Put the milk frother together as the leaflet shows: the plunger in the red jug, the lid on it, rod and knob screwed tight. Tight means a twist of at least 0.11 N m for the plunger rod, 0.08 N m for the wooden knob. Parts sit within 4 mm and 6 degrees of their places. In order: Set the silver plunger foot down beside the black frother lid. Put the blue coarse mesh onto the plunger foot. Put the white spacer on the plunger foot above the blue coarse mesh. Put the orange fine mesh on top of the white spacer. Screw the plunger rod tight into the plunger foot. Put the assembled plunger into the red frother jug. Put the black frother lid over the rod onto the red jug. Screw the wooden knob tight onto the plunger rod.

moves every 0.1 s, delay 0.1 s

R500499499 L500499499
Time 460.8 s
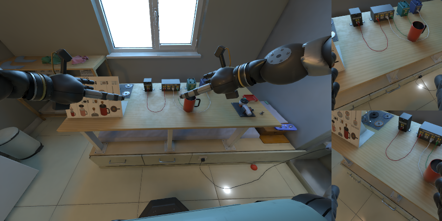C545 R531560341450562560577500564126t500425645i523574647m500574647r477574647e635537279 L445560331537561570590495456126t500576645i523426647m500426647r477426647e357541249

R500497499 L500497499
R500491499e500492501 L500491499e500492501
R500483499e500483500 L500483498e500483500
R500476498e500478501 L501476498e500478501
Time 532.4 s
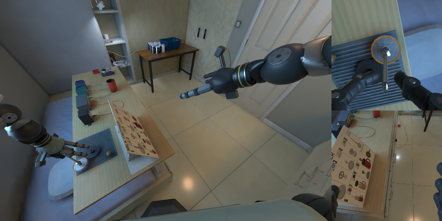C545 R531560341450562560577500564126t500425645i523574647m500574647r477574647e635536278 L372644309500600499405500470018t500519645i523397629m500483647r477399631e355551242

Re500501501 L500499499501448500500e500498501
L500499499501449500500
L501498500500449499500
L500499499500448499500
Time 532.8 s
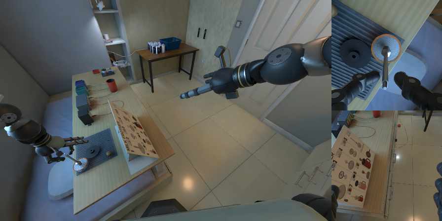C545 R531560341450562560577500564126t500425645i523574647m500574647r477574647e635537279 L372644310500600500453500412018t500519645i523397629m500483647r477399631e355551242

L500499499500449500500
L500500498500449500500
L500499499500448500500
L500499499500449500500e500497500
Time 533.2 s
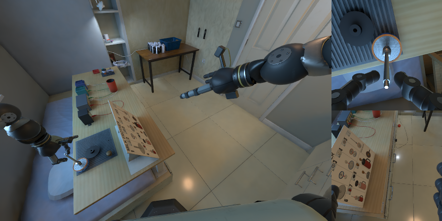C545 R531560341450562560577500564126t500425645i523574647m500574647r477574647e635536279 L372644309500600499530499404018t500519645i523397629m500483647r477399631e355552242

L501499499501452500500
L501499499501470500500
L501499499500489500500
hold
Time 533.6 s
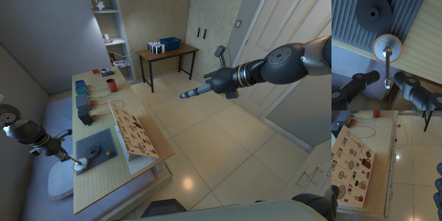C545 R531560341450562560577500564126t500425645i523574647m500574647r477574647e635536279 L371644309500600500576500434018t500519645i523397629m500483647r477399631e355551242

L500499499
Lt500498500m500502500
L501499499500501500500t500495500m500505500
L502499500t500495500
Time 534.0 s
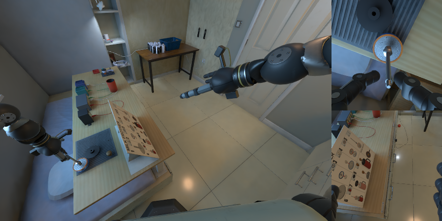C545 R531560341450562560577500564126t500425645i523574647m500574647r477574647e635536279 L371644309500600500576500435017t500518645i523397629m500484647r477399631e355551242

L503499501500501500500t500495500m500505500
L503499501t500495500m500505500
Lt500495500m500505500
L501499500500501500500t500499500m500505500
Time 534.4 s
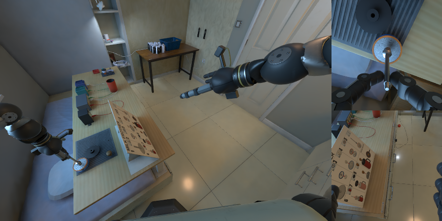C545 R531560341450562560577500564126t500425645i523574647m500574647r477574647e635536279 L372644310500600500575500434006t500513645i523397629m500489647r477399631e355551243

Lt500495498i500501501m500508497r500499499
Lt500490495i500506505m500516492r500502501
Lt500485492m500522487r500505504
Li500506505m500521489r500506505
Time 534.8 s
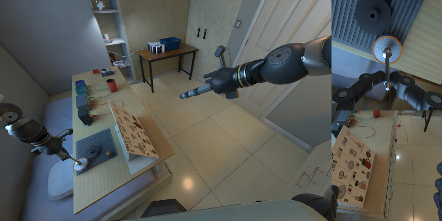C545 R531560341450562560577500564126t500425645i523574647m500574647r477574647e635536279 L372644310500600499575499433002t500512645i523400632m500492647r477402634e355551243

Lt500485493i500506505m500521489r500505504
Li500506505r500504502
Li500507505r500503502
L501500499500501500500r500502502
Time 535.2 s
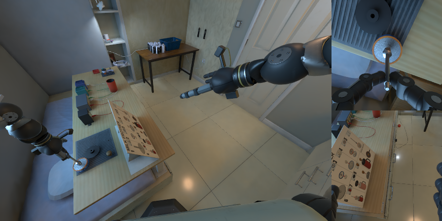C545 R531560341450562560577500564126t500425645i523574647m500574647r477574647e635536279 L372644310500600499575500433002t500511644i523407637m500492646r477410639e355551243

L500501499500505500500r500505503
L500501499500523500500i500503502r500503502
L500501499500543500500i500504502r500499500
L501501500500554500500
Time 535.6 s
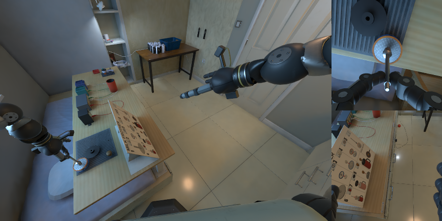C545 R531560341450562560577500564126t500425645i523574647m500574647r477574647e635536279 L372644310500600500557499418002t500511644i523412641m500492646r477416643e355551243

L501501500500556500500
L501501500500557500500i500503502r500501500e501496503
L500501499500556501500i500504502r500503502
L501501499500555501500r500504502
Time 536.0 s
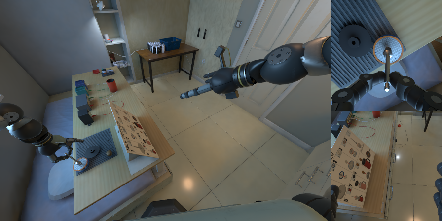C545 R531560341450562560577500564126t500425645i523574647m500574647r477574647e635537279 L372644311500600500477500403002t500511644i523416643m500492646r477413641e355551244

L501501499500555500500
L501501499500556500500
L501501499500556501500i500502500r500503501
L501501499500556501500e502497504
